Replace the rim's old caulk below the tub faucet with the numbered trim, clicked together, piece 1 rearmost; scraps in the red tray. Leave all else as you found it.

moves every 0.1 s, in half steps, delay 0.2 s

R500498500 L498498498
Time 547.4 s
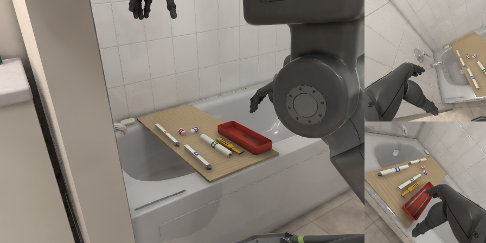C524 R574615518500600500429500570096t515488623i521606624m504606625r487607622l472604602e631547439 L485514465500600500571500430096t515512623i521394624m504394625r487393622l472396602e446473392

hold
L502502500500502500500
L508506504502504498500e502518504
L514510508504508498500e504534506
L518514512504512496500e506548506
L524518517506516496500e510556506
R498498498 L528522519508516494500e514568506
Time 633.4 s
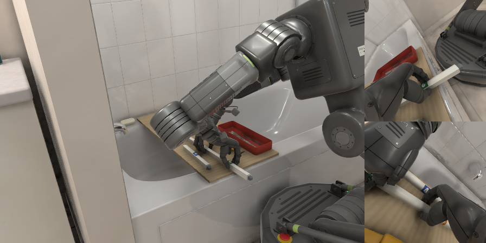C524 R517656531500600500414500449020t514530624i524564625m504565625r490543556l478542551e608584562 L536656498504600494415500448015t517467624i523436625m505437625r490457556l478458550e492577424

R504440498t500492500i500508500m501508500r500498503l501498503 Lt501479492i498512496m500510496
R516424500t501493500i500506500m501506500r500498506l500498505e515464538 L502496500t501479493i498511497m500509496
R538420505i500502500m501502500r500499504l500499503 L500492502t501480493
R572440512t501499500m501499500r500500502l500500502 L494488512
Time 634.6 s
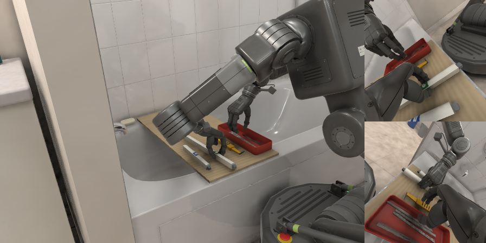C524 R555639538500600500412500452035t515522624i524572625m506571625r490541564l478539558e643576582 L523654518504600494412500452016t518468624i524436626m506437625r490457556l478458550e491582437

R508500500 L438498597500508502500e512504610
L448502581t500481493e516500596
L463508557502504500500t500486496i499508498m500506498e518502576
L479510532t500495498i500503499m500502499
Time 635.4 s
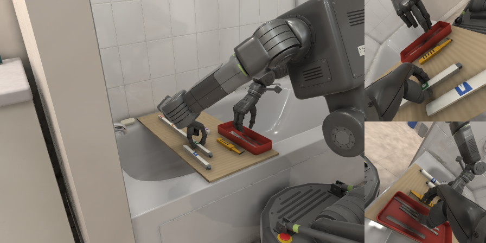C524 R559639539500600500412500452035t515522624i524572625m506571625r490541566l478539559e649575583 L507656543504600494409501458019t518470624i524435626m506436625r490457556l478458550e496584468

L502494498t499506500i500495500m500494500r500501502l500501501
L500490498t498507500i500495500m500494500l501503503
L500482498m500496500r500502506l500502503
L500464498500498500500t498502500r500501504l501502506
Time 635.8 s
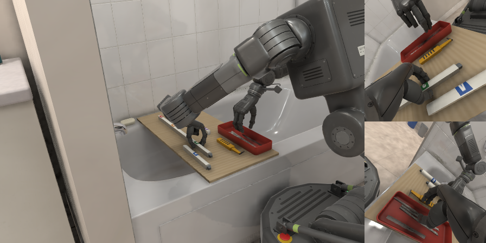C524 R559639539500600500412500452035t515522624i524572625m506571625r490541566l478539559e649575583 L507656543503600494409500458027t518474625i524431626m506431625r490458557l478458551e495584468

L500452494500496500500
L500458480504496502500r500502503
L501474458508496504500r500502503l500500502
L502490428508498504500r500501503l500500502
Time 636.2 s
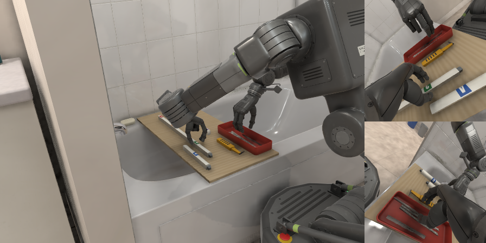C524 R559639539500600500412500452035t515522624i524572625m506571625r490541566l478539559e649575583 L507650543503600494410500456033t515478625i524429626m506429625r490459561l479461557e493583465

L500494406508500504500
L500498398506502502500r500499501
L500498410r500499501e488474418
L499498438
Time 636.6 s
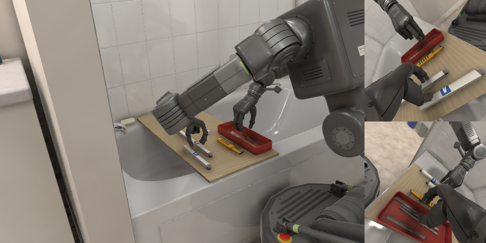C524 R559639539500600500412500452035t515522624i524572625m506571625r490541566l478539559e649575583 L506648532500600499411500455033t515478625i524429626m506429625r490461565l479461559e490581450

L501498462
hold
hold
L500498500
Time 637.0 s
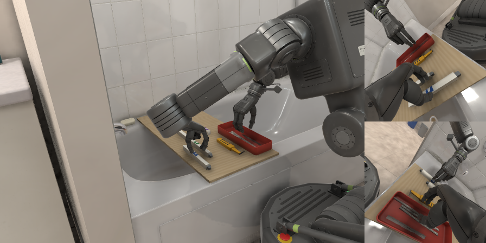C524 R559639539500600500412500452035t515522624i524572625m506571625r490541566l478539559e649575583 L506648518500600500410500456033t515478625i524429626m506429625r491460565l479461559e488576438

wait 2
L500502502
L496510504500498500500
L496526504500496500500
L496538502t500496499i500505499m500502500
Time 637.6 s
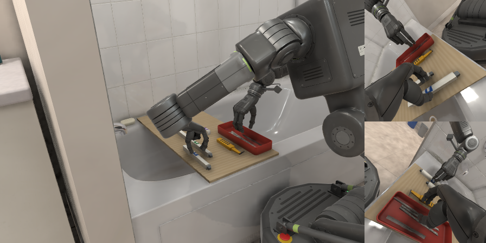C524 R559639539500600500412500452035t515522624i524572625m506571625r490541566l478539559e649575583 L506648518500600500410500456033t515478625i524429626m506429625r491460565l479461559e488576437

L500540500t500494500i500507500m500505500
L500530500i500506500
L502516500t500496500i500505500m500505500
Lt500496500i500507500m500504501
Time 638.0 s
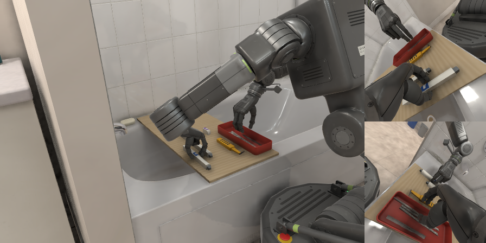C524 R559639539500600500412500452035t515522624i524572625m506571625r490541566l478539559e649575583 L505655519500600500411500454025t515473624i524434626m506433625r491460565l479461559e490579439

Lt500496500i500501500m500504501
Lt500501500m500505500
Lt500496499i499505499m500502499
Lt500489497i499509498m500505497r500500499l500500499
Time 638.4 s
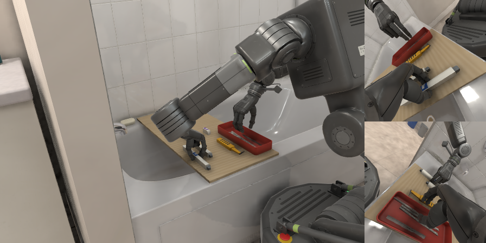C524 R559639539500600500412500452035t515522624i524572625m506571625r490541566l478539559e649575583 L505657519500600500411501454019t515471625i524437626m506437626r491460565l479461559e490580440

L500498498t501481494i498511497m500507496r500500497l501500497
L500494498t502479493i498511496m500508496
L500476498t502480494r500500497l501499497
L502458500r499500497l501500498
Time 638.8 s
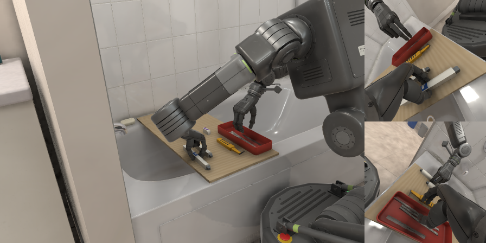C524 R559639539500600500412500452035t515522624i524572625m506571625r490541566l478539559e649575583 L505657519500600500411500454017t515470624i524439626m506438625r491460564l479461557e490581440

R494498498 L506444496l500500498
R484500496 L514448488r500500497l500500498
R460506491 L531464473
R434512489 L551482455r500499497l500499498
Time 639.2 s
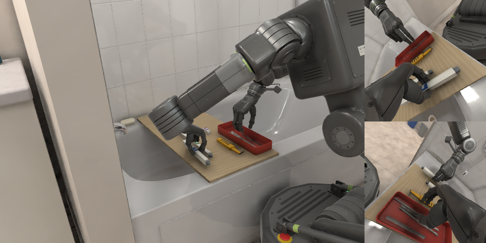C524 R558639538500600500412500452035t515522624i524572625m506571625r490541566l478539559e649575583 L506649518500600500411500454016t515470624i524439626m506438625r490460560l479461555e489578438

R406516482 L573494436498498500500
R388518480 L586496424e499472442
R376520477 L592496418494500498500r500499499l500499499
R376520479502502502500e383508447 L588498420492500496500
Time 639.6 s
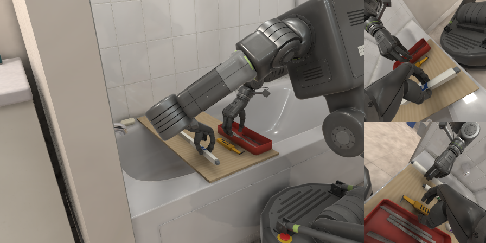C524 R545642536501600499412500452035t515522624i524572625m506571625r490541566l478539559e638578580 L516646509500600500411500454016t515470624i524439626m506438625r490459557l479460552e488574430

R386518480e395504444 L573506436492500494500
R404516482e411502444 L555516451494498494500t503481494r499499499l500499499
R430512487500502502500e437504455 L533532473496500496500
R456508493 L518544484496500498500
